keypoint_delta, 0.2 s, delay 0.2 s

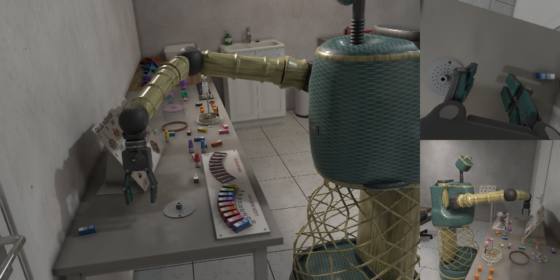R -262 572 991, -1 96 -27, -100 -2 -3, 61. Base. Camera 1449, -4 38 92, 100 9 0

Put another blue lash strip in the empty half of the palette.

R394500452507502524510503498
